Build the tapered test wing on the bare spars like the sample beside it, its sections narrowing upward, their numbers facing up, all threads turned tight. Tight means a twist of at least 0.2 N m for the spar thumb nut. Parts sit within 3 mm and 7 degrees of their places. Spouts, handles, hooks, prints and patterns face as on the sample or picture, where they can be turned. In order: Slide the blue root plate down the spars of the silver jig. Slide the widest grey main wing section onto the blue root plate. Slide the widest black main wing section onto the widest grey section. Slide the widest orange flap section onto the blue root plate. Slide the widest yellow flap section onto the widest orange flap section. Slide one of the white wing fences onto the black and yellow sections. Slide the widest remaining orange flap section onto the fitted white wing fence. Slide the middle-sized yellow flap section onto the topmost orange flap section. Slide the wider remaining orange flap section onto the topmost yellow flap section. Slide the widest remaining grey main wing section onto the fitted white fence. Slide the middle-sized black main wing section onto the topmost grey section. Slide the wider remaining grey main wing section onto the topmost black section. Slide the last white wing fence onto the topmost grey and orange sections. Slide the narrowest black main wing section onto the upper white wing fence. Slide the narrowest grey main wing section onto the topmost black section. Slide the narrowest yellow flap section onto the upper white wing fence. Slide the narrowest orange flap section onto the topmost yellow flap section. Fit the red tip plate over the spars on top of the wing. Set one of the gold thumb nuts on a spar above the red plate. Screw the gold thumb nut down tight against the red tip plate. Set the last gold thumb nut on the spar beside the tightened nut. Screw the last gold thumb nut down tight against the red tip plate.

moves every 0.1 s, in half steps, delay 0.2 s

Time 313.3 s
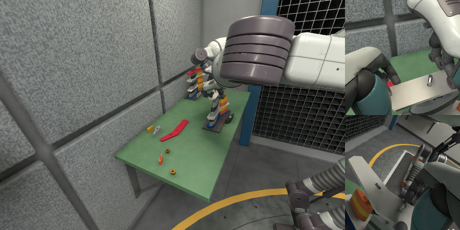C530 R574597495505600504588498452027t523526634i525589636m509556578e648530533 L562600471524589539586499449037t523481641i523402643m509445593e544516329

R500500500495500503500 L484492508
R500500500495500503500 L491494504
R500500500495500503500 L494496501
R502500501493500504500 L496496501
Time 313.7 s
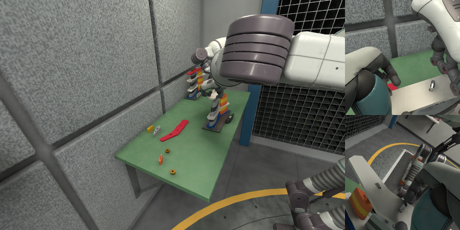C530 R574597495503600501588498452027t524526634i525589636m509556578e649531533 L559599472524589538586499449036t523481641i523404642m509445593e544516329

L496496501
hold
Lt500499500
hold
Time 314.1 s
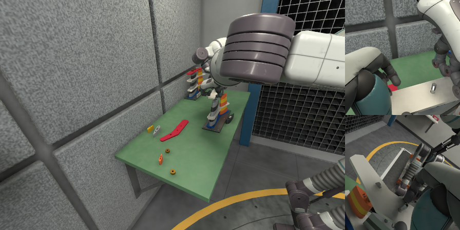C530 R574597495501600498588498452027t524525634i525589636m509556578e651531534 L559598472524589539586499449037t523481641i523404642m509445593e545515329

Li500499500
L501502498
L505502497t500498499
L507504496
L508508498t500499500
L506508499t500501500e501498504
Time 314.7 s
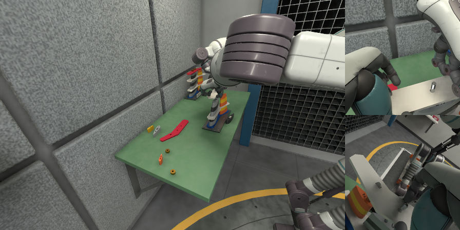C530 R574597495501600498588498452027t524526634i525589636m509556578e651531534 L559599472524589539586499449036t523480641i523403642m509445593e545515329

L502504500
hold
hold
hold
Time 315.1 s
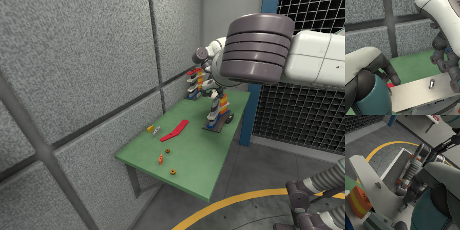C530 R574597495501600498588498452027t524526634i525589636m509556578e651531534 L560600471524589539586499449036t523481641i523403642m509445593e545515329

hold
Lt501498496i501503496
R500500500 Lt501495493i501505493
Lt501495493i501505494
Lt501496496i501504497
Lt500501502i500500501
